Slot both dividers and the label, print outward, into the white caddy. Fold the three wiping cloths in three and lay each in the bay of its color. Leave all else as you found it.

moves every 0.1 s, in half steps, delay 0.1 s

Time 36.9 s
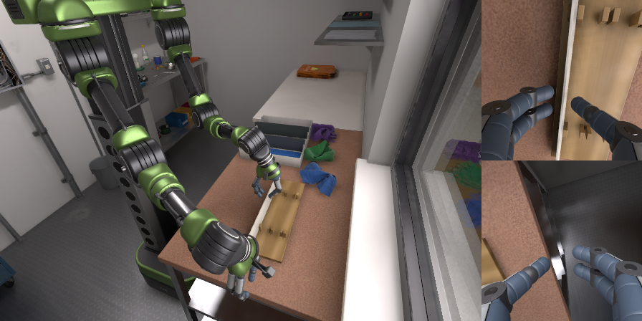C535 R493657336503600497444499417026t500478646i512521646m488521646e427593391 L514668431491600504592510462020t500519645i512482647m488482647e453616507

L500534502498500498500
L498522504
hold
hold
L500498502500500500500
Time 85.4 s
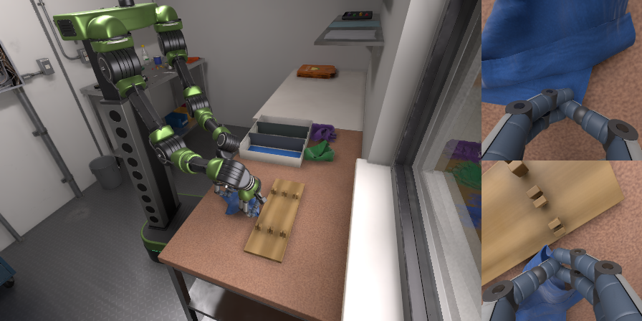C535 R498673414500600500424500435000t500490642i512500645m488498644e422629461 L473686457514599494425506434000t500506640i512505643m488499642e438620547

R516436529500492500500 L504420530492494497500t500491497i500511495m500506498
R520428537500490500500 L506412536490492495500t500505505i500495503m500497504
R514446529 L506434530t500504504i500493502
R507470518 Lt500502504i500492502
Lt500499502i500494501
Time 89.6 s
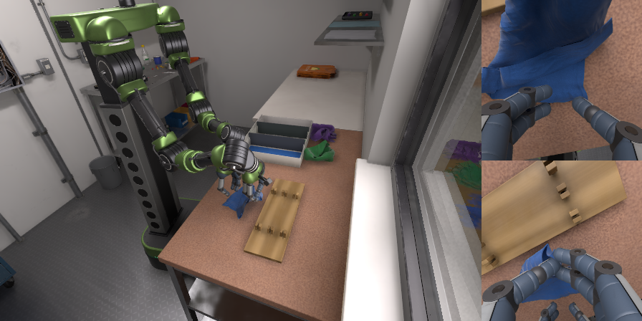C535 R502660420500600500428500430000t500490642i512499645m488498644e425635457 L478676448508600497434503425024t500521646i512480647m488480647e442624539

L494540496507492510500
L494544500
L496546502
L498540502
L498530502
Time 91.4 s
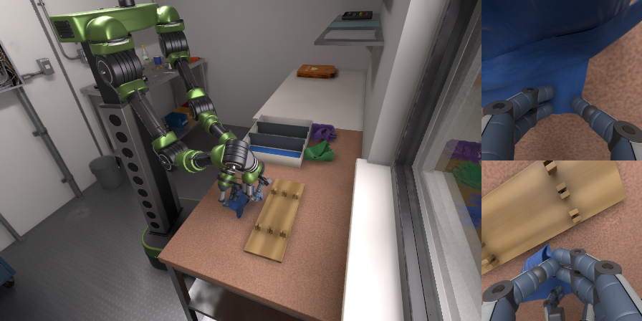C535 R502660420500600500428500430000t500490642i512499645m488498644e425634457 L476688447501600501438502422018t500519646i512484647m488483647e445618534

Lt500501500i500506500m500505500
Li500506500m500506500
Li500506500m500506500
Li500506500m500506500
Li500506500m500506500
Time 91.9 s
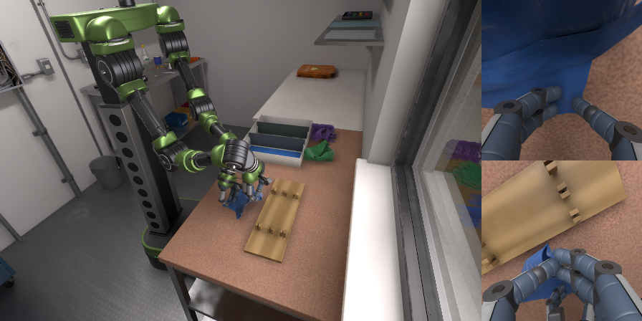C535 R502660420500600500428500430000t500490642i512499645m488498644e425634457 L476689447501600501438502422011t500520646i512493647m488490647e445618535

Li500506499m500507499
Li500505499m500507499
Lm500507499
Lt500487495i500509495m500509495
Lt500475488i500518490m500516490
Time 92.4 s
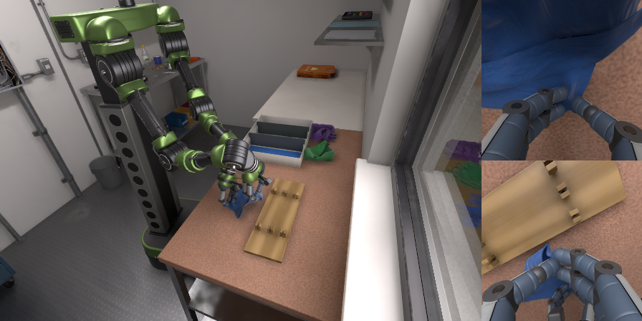C535 R502660420500600500428500430000t500490642i512499645m488498644e425634457 L476689447501600501438502422003t500519646i512499646m488498647e445618535

Lt500468482i500523485m500521486
Lt500473484m500516489
Lt500475486m500514492
Li500521487m500513492
hold
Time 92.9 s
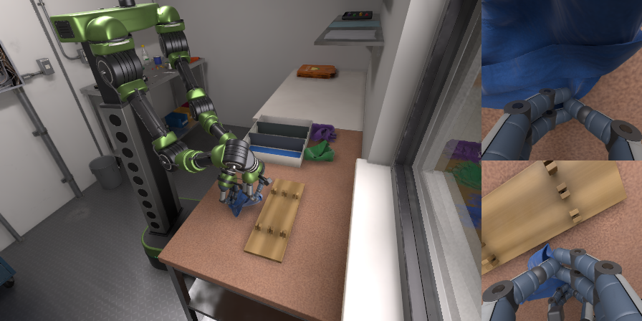C535 R502660420500600500428500430000t500490642i512499645m488498644e425635457 L477689447502600502438502422000t500510642i512502645m488507642e445618535

hold
L498500504
R500496504 L498496506
R500492504 L497490508
R504484506500498500500 L497476510498498498500
R506476506500496500500 L497460514496498496500i500522487
R513466509500494498500 L497440520494498494500
R515458511498494498500 L496426526492498493500
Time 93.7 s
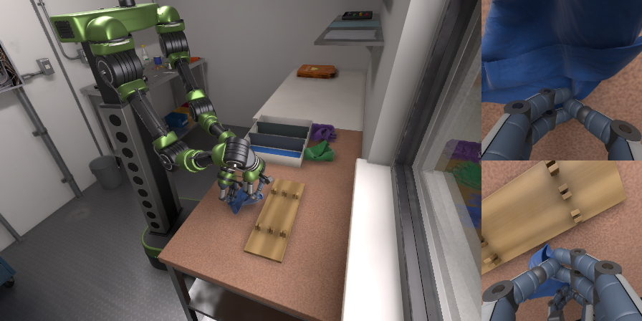C535 R503659420500600500429500430000t500490642i512499645m488498644e426634457 L476687448502600501438502421000t500510642i512502645m488507642e444621537

R521450517496492494500 L498412532490498493500
R525444522495490492500 L498400538489498491500
R530438530493490488500 L503390546487496491500
R534434538493488486500 L505380552487496489500
R537434548493488484500 L510376557487496489500
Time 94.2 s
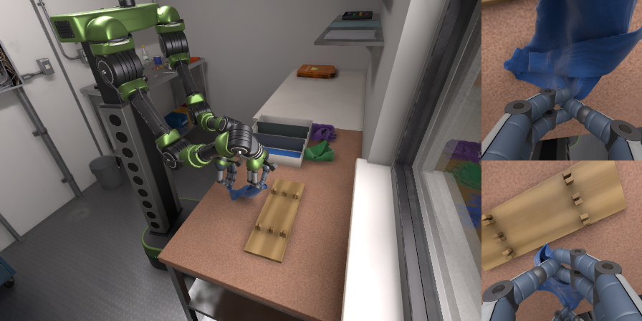C535 R508648424505600498433501425000t500490642i512499644m488498644e430631456 L477667455509599493440500420000t500510642i512502645m488507642e440630546

R540436556493488484500 L512374561487496489500
R542436563495488484500 L516376565485496487500
R545432569495486486500 L518382569485494487500
R547428577497486486500 L525388573485494487500
R550424585497484486500 L527398576485494487500
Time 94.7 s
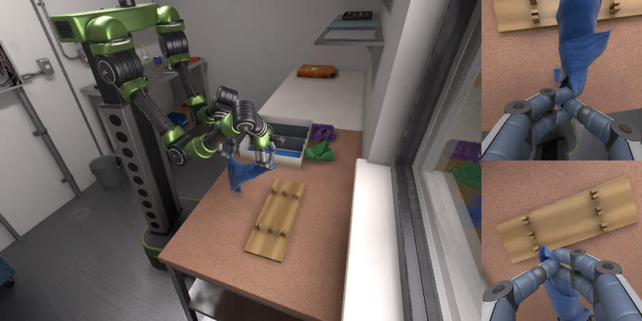C535 R517634435516598494441505419000t500490642i512499644m488498644e436629460 L480641467518597482442496418000t500510642i512502645m488507642e439634552

R552422593497484486500 L531408580485494485500
R554420599497484490500 L531416584485494485500
R557422603500486494500 L536424586485494485500
R559428604502486500500 L536430588483494485500
R561436608502486506500 L538438590483494485500
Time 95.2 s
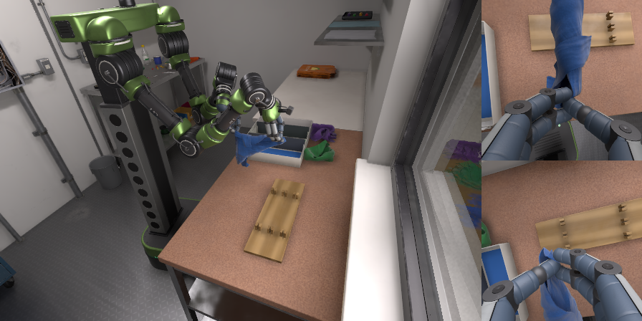C535 R529618455525597494451507413000t500490642i512499644m488498644e447623465 L487621484529592472445492417000t500510642i512502645m488507642e443635558

R563442612503484512500 L538444592485492485500
R566448616503484516500 L540450594485492483500
R566456618503484518500 L542458595485492483500m500514491
R563464614503486520500 L540468592485494485500
R559472606501488520500 L537476584487494487500
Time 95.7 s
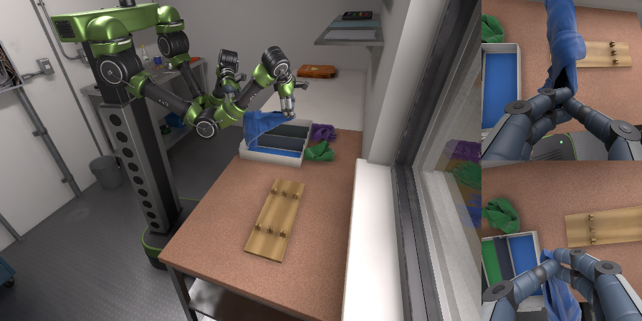C535 R543606479516599499461505408000t500490642i512499644m488498644e462607475 L496609503541583463449488415000t500510642i512502645m488507641e446637567

R548480587501490516500 L528484568489494489500
R532488562501492512500 L519490549494496492500
R518492537 L510492529496498494500i500522486
R507496516500498502500 L503496512
hold
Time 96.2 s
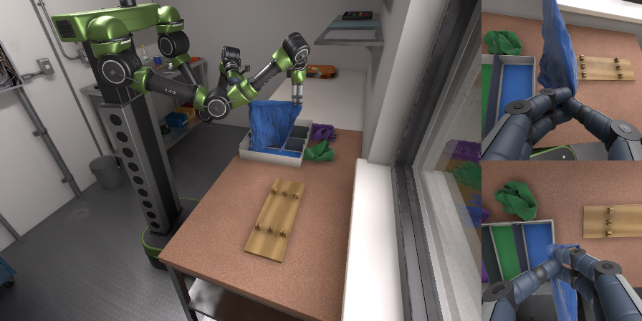C535 R553602496504600500467502406000t500490642i512499644m488498644e472592483 L503605517548577458450485414000t500510642i512502645m488507641e447640576

hold
hold
hold
hold
hold
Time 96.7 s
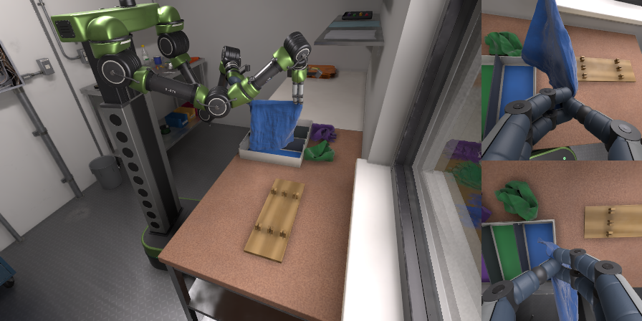C535 R554602497504600500467502405000t500490642i512499644m488498644e472592484 L503605518549576458450485414000t500510642i512502645m488507641e447640576

hold
hold
hold
hold
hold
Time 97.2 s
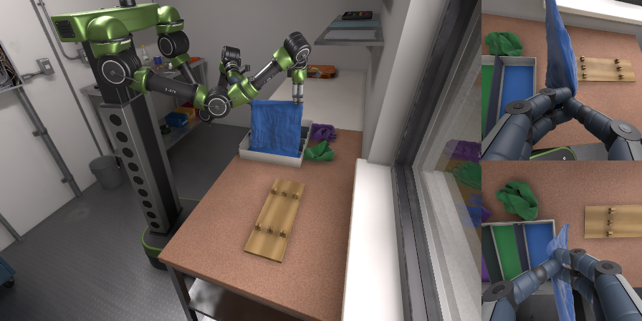C535 R554602497504600500467502405000t500490642i512499644m488498644e472592484 L503605518549577458450485414000t500510642i512502645m488507641e447640576

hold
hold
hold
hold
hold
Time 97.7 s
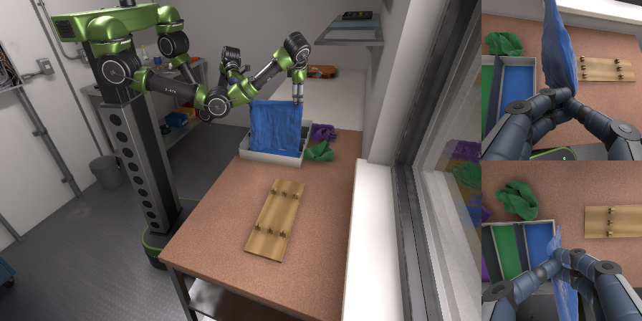C535 R554602497504600500467502405000t500490642i512499644m488498644e472592484 L503605518549577458450485414000t500510642i512502645m488507641e447640576

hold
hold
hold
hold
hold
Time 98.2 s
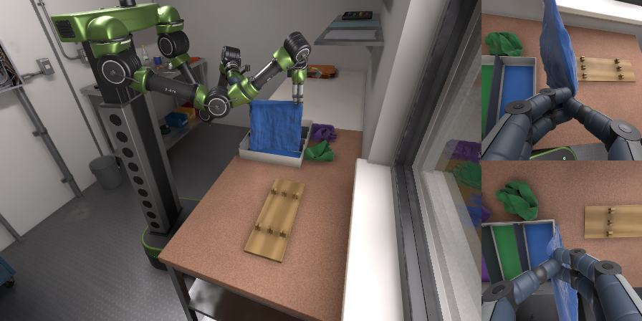C535 R554602497504600500467502405000t500490642i512499644m488498644e472592484 L503605518549577458450485414000t500510642i512502645m488507641e447640576

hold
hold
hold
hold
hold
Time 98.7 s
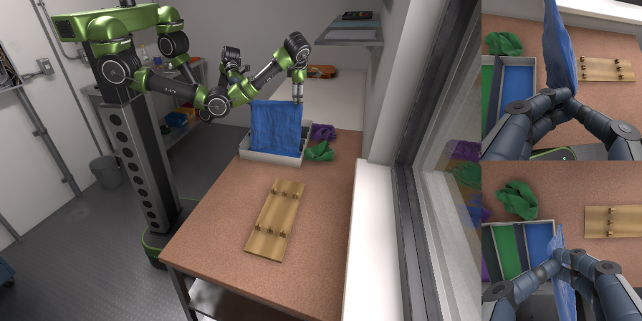C535 R554602497504600500467502405000t500490642i512499644m488498644e472592484 L503605518549577458450485414000t500510642i512502645m488507641e447640576

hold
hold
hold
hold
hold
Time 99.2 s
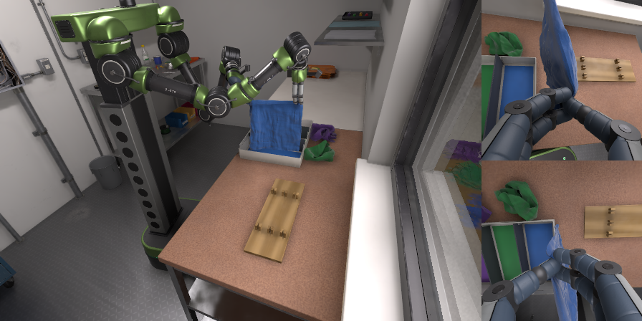C535 R554602497504600500467502405000t500490642i512499644m488498644e472592484 L503605518549577458450485414000t500510642i512502645m488507641e447640576

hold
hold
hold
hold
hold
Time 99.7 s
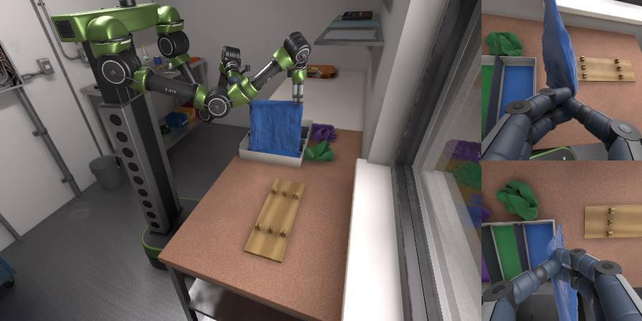C535 R554602497504600500467502405000t500490642i512499644m488498644e472592484 L503605518549577458450485414000t500510642i512502645m488507641e447640576

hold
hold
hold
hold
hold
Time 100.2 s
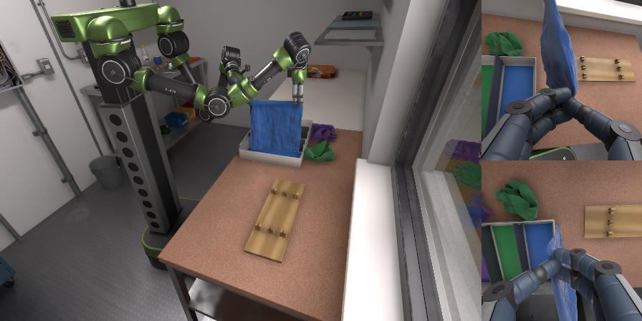C535 R554602497504600500467502405000t500490642i512499644m488498644e472592484 L503605518549577458450485414000t500510642i512502645m488507641e447640576

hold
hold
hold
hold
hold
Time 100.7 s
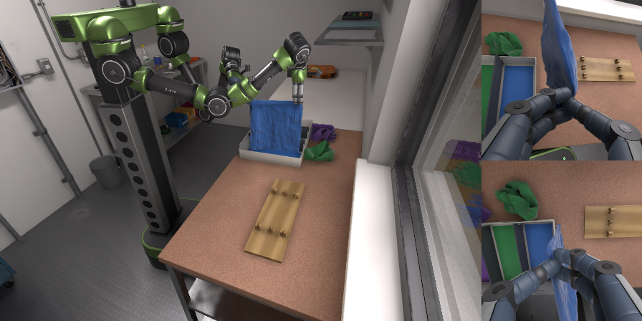C535 R554602497504600500467502405000t500490642i512499644m488498644e472592484 L503605518549577458450485414000t500510642i512502645m488507641e447640576

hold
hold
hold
Re500492500 Le492494505
R498500500e496488500 L498500500e483488509
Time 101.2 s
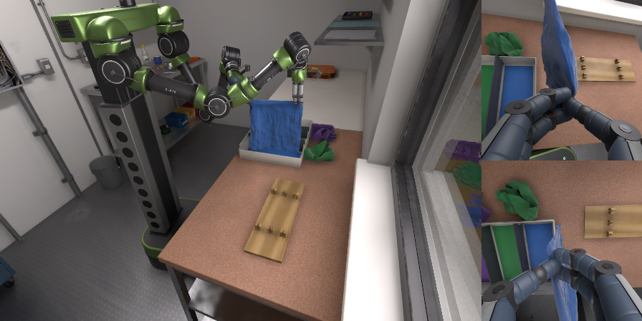C535 R554602497504600500467502405000t500490642i512499644m488498644e472592484 L503605518549577458450485414000t500510642i512502645m488507641e447640576

Re494484500 Le473482516
Re492482501 Le467478518
Re490478501 Le465474520
Re490476501 Le463470520
Re490474501 Le461468521
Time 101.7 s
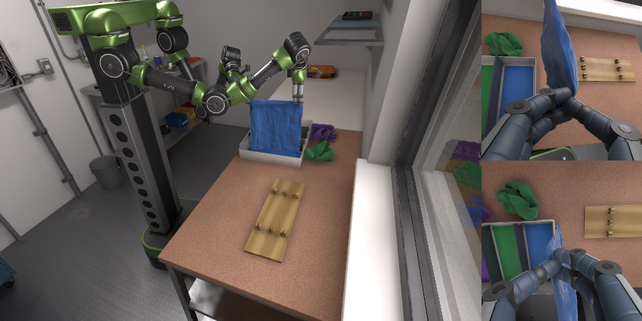C535 R554602497504600500467502406000t500490642i512499644m488498644e470589484 L503605517549577458450485414000t500510642i512502645m488507641e442636579

R498498500e490474501 Le465468520
Re492476501 L496498500e469470516
R498496500e494478500 Le477474514
Re494484500
hold
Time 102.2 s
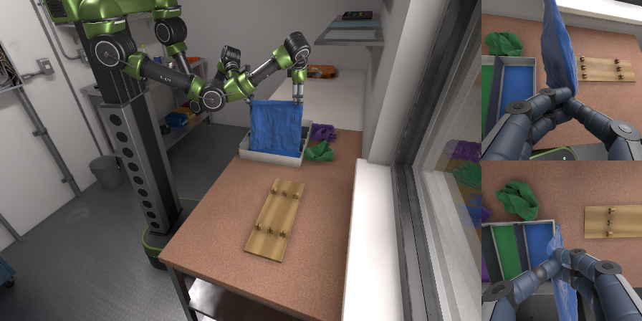C535 R554602497504600500467502405000t500490642i512499644m488498644e468584484 L503605517549577458450485414000t500510642i512502645m488507641e434630583

hold
hold
hold
hold
B499506504
B497520512
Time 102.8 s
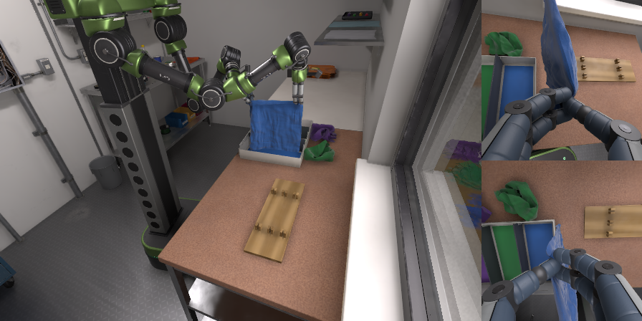C535 R554602497504600500467502406000t500490642i512499644m488498644e467584484 L503605517549577458450485414000t500510642i512502645m488507641e433628584

B494535522
B493543527
Rt500524486 L499496522 B494541526
B496530518
hold
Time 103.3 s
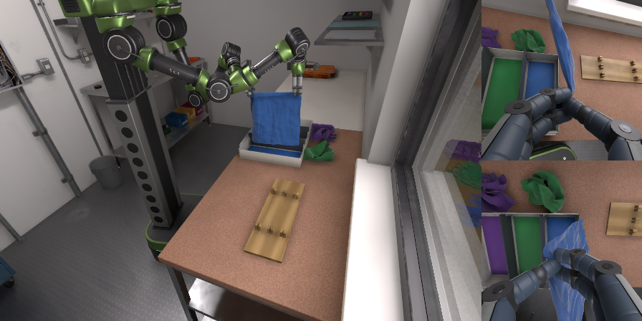C535 R558602527504600500474501403000t500490642i512499644m488498644e473583507 L506605544552576462457485411000t500510642i512502645m488507641e431628604

hold
hold
hold
hold
hold
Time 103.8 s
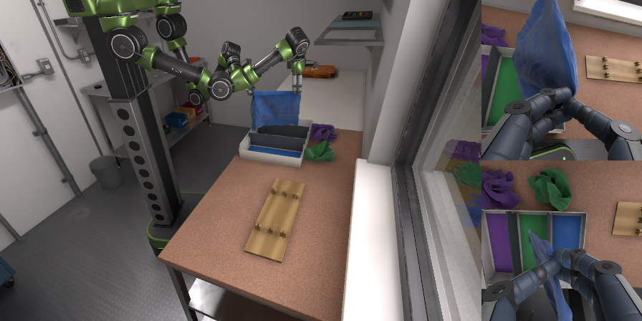C535 R558602528504600501475502403000t500490642i512499644m488498644e473584510 L506605544552577463457486411000t500510642i512502645m488507641e431628607

hold
hold
hold
hold
hold
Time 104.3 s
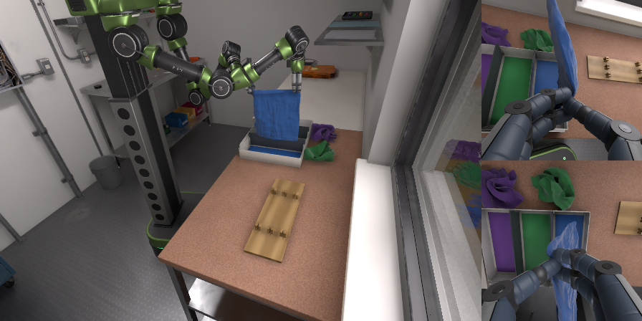C535 R558602532504600500475501403000t500490642i512499644m488498644e473583511 L506605548552576462458485411000t500510642i512502645m488507641e431628607

hold
hold
hold
hold
hold
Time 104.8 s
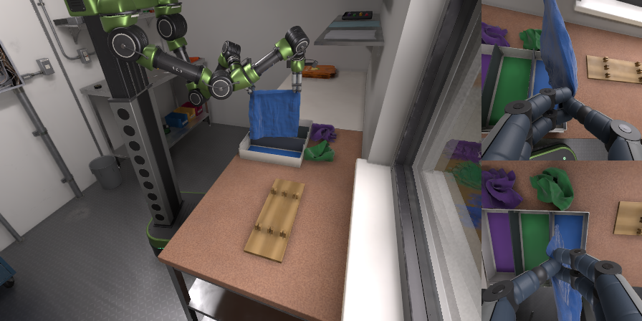C535 R558602531504600501475502403000t500490642i512499644m488498644e473583511 L506605547552576462458485411000t500510642i512502645m488507641e431628607

hold
R496500496 L498500498502498504500
R496504496500502502500 L498504500505496510500
R494510492500506502500 L498508498509494519500
R491514489500508504500 L500512498512492527500
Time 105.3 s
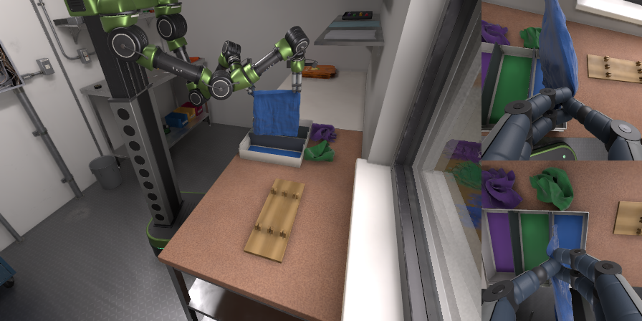C535 R558602531504600501475502403000t500490642i512499644m488498644e473584511 L506605547551578464459485410000t500510642i512502645m488507641e432628607

R489518485498510504500 L500514496514490531500
R489518485498508506500 L500516496514488533500
R491516487498508504500 L498514498512490527500
R493510490 L498508500509492519500
L498504500505496510500
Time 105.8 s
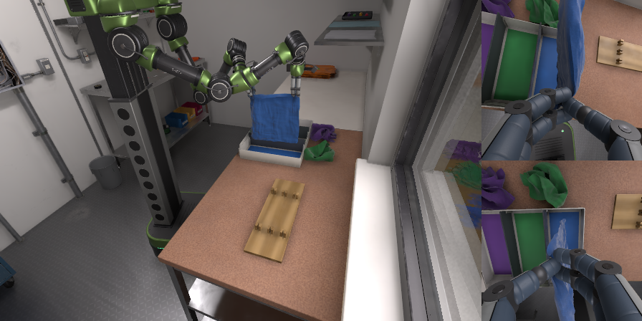C535 R557606528500600500469500405000t500490642i512499644m488498644e472586510 L507609547535590475469486406000t500510642i512502645m488507641e440625602

hold
R496498500
hold
hold
hold
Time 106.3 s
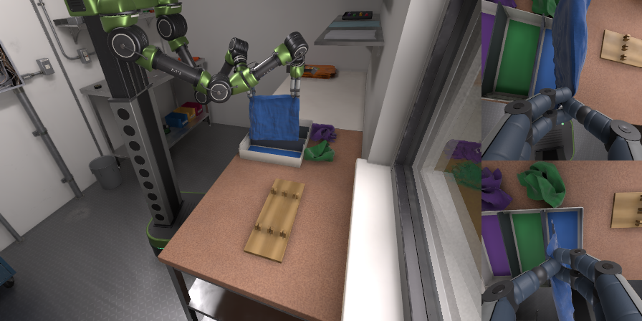C535 R556607527500600500468500405000t500490642i512499644m488498644e472587509 L506610547531592477471487405000t500510642i512502645m488507641e441624601

hold
hold
hold
hold
hold
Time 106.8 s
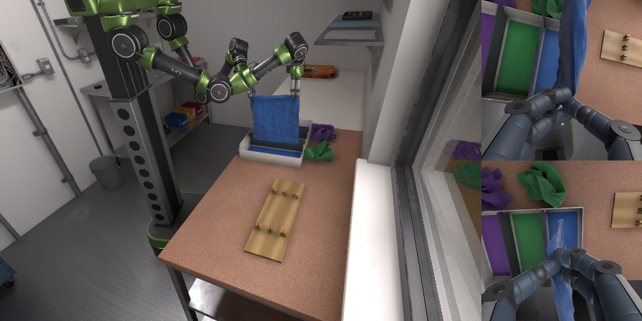C535 R556607527500600500468500405000t500490642i512499644m488498644e472587509 L507610547531592477471487405000t500510642i512502645m488507641e441624601

hold
hold
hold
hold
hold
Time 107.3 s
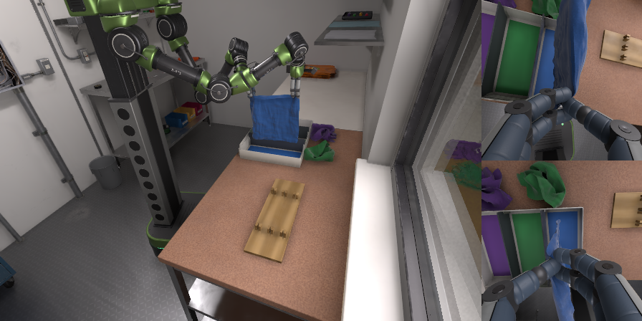C535 R556607527500600500468500405000t500490642i512499644m488498644e472587509 L506610547531592477471487405000t500510642i512502645m488507641e441624601

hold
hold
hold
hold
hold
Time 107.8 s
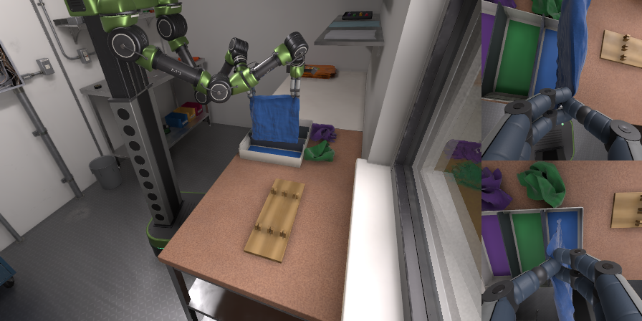C535 R556607527500600500468500405000t500490642i512499644m488498644e472587509 L506610547531592477471487405000t500510642i512502645m488507641e441624601

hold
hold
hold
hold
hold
